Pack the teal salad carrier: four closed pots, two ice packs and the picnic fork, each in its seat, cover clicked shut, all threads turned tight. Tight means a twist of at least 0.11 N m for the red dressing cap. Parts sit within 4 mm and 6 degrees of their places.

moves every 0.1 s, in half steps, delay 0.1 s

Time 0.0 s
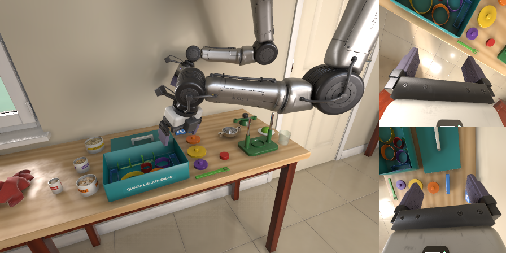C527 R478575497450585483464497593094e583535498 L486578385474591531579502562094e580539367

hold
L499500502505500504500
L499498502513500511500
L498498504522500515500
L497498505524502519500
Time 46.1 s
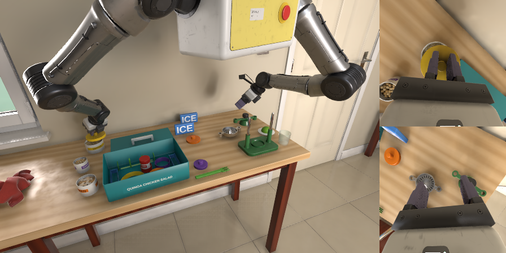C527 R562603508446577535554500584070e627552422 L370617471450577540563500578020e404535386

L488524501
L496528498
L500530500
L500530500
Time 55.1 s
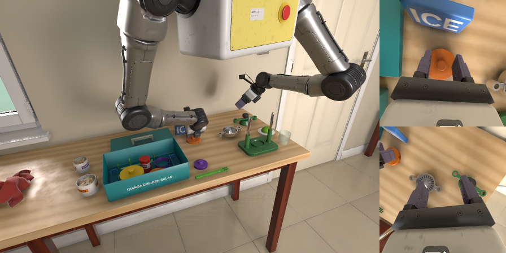C527 R562603508446577535554500584070e627552422 L495635485480578560595500531046e449565407

hold
hold
L500500500500500500467
hold
hold
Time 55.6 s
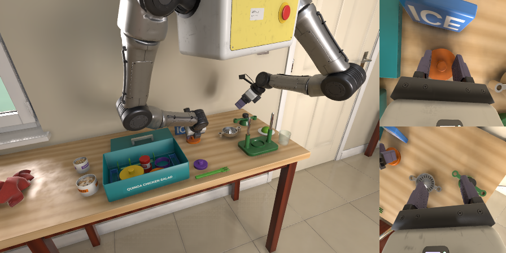C527 R562603508446577535554500584070e627552422 L495635485480578560595500531041e449565407

hold
hold
hold
hold
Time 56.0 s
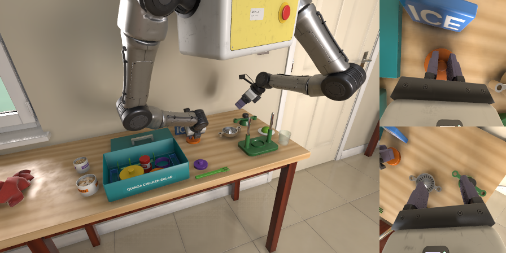C527 R562603508446577535554500584070e627552422 L495635485480578560595500531020e449565407

hold
L500500500500500500491
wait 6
L498476499
L490452493500498500500
L466434474500494500500
L445422453500490500500
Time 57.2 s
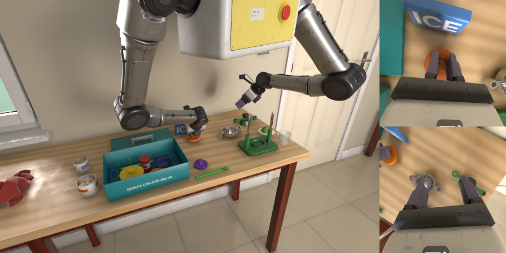C527 R562603508446577535554500584070e627552422 L493626482479578559594500533020e443564404

L428420438500486500500e421472448
L420428432499484502500
L410448425499484502500
L404468418500482500500
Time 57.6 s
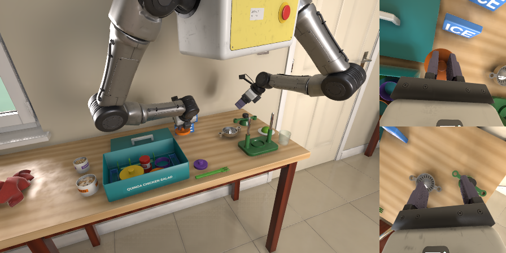C527 R562603508446577535554500584070e627552422 L478612470474578557591500542020e427557391

L400486413500480500500
L397496414500480500500
L400500413500482500500
L400502413499482502500
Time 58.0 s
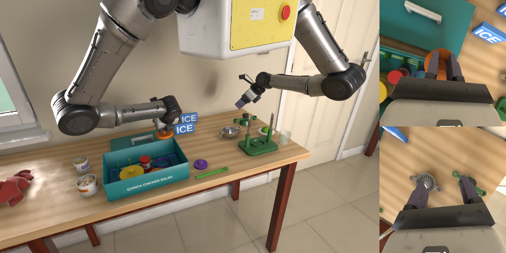C527 R562603508446577535554500584070e627552422 L457609451467578553584499554020e414547370

L400502413499480502500
L400500413500480500500
L400500413500482500500
L402500414500482500500
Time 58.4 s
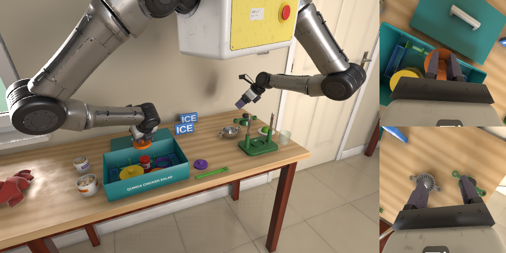C527 R562603508446577535554500584070e627552422 L435609432459578547576500565020e407533352

L406500419500482500500
L413500422500482500500e484436450
L424500432499486502500e486444464
L437500447499488502500e493458470
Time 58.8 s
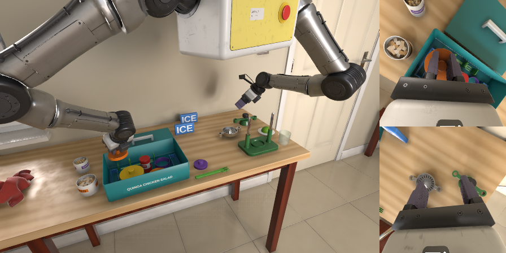C527 R562603508446577535554500584070e627552422 L413609413453578541566500575020e404520340

L454500462500490500500
L471500473500494500500
L486500487
L495500496
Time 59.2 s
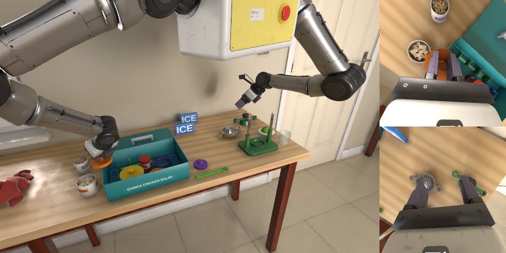C527 R562603508446577535554500584070e627552422 L406609407451578539562500578020e404515337

hold
hold
L479500488
L459502475
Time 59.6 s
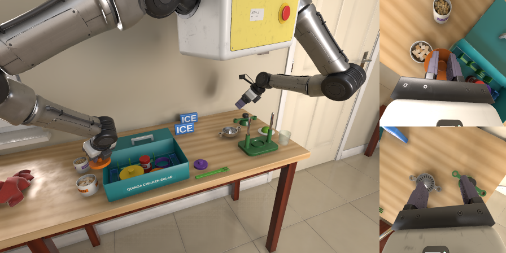C527 R562603508446577535554500584070e627553422 L405609406451578539562500578020e404514336

L442510465
L438520463
L457534474
L479544488
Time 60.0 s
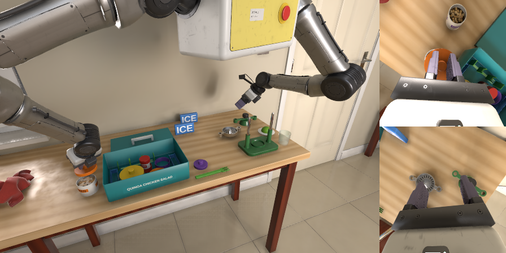C527 R562603508446577535554500584070e627552422 L393613399451578539562500578020e404511334

L495544497
L500536500
L500530500
L500530500
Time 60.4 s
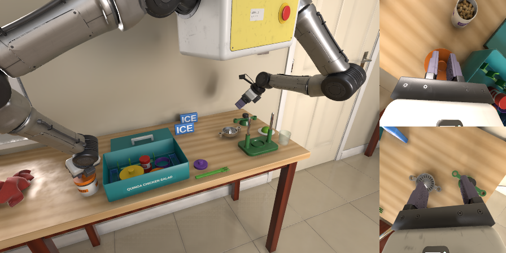C527 R562603508446577535554500584070e627552422 L392623399451578539562500578020e405518337

L501530498
L501528498
L501522498
hold
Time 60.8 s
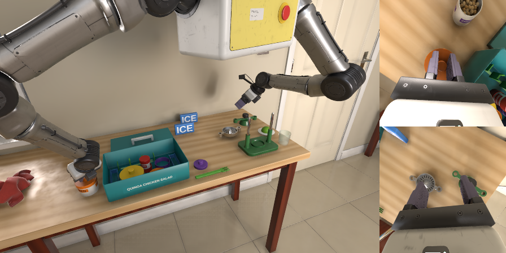C527 R562603508446577535554500584070e627552422 L392625399451578539562500578020e406520338

hold
hold
L501504498
L503482499
L506450501
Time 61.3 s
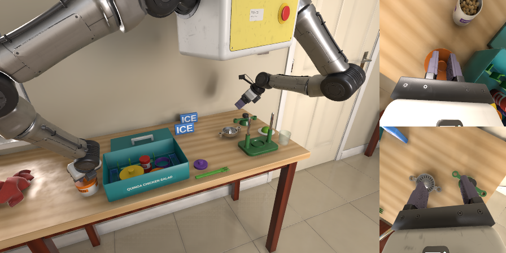C527 R562603508446577535554500584070e627553422 L393624398451578539562500578020e405519337

L507422504500502500500
L516404503
L532400507500506500500
L564424515500510500500
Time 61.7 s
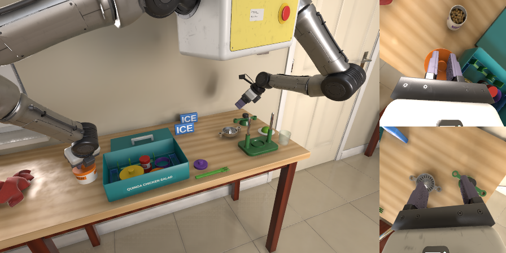C527 R562603508446577535554500584070e627552422 L398602399452578540565501576020e404505331

L592456521502514501500
L612484526502516501500
L617496526500518500500e504544520
L617500526501518498500
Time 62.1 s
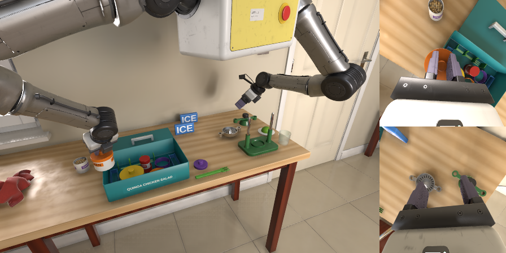C527 R562603508446577535554500584070e627552422 L419598404456578545572500569020e404509332

L612500526501518498500
L608502521500516500500
L598500519500516500500
L581500517500514500500
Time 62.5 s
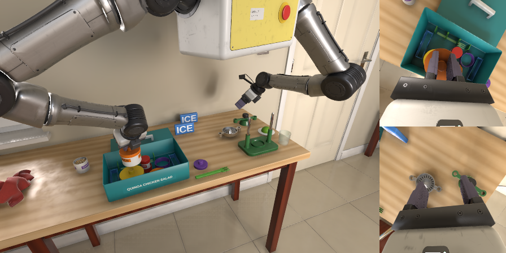C527 R562603508446577535554500584070e627552422 L442598409463578550580500560020e408522337

L564500515500510500500
L548500510501506498500
L534500508501504498500
L516500503500504500500
